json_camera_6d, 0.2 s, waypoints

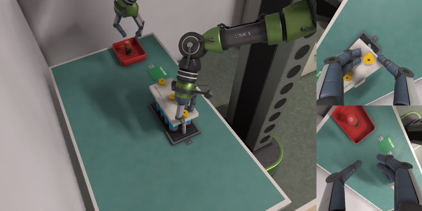R -110 -286 1108, 6 64 77, 99 5 -12, 34, tips 0 -26 145, 12 25 147, -12 25 147. L 90 25 921, 8 64 77, -41 72 -56, 38, tips 0 28 145, 12 -27 146, -12 -27 146. Base. Camera 1557, -6 -64 -76
{"right": {"position": [-0.110, -0.286, 1.108], "rotation": [0.115, -0.766, 0.632, 0.992, 0.051, -0.119], "gripper": 0.034, "thumb": [0.000, -0.026, 0.145], "index": [0.012, 0.025, 0.147], "middle": [-0.012, 0.025, 0.147]}, "left": {"position": [0.090, 0.025, 0.921], "rotation": [0.908, 0.271, -0.319, -0.411, 0.721, -0.558], "gripper": 0.038, "thumb": [0.000, 0.028, 0.145], "index": [0.012, -0.027, 0.146], "middle": [-0.012, -0.027, 0.146]}, "base": [0.000, 0.000, 0.000]}

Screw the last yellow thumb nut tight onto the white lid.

{"right": {"position": [-0.110, -0.286, 1.108], "rotation": [0.115, -0.766, 0.633, 0.992, 0.051, -0.119], "gripper": 0.034, "thumb": [0.000, -0.026, 0.146], "index": [0.012, 0.025, 0.147], "middle": [-0.012, 0.025, 0.147]}, "left": {"position": [0.080, 0.022, 0.923], "rotation": [0.903, 0.306, -0.303, -0.429, 0.699, -0.573], "gripper": 0.038, "thumb": [0.000, 0.028, 0.145], "index": [0.012, -0.027, 0.146], "middle": [-0.012, -0.026, 0.146]}, "base": [0.000, 0.000, 0.000]}
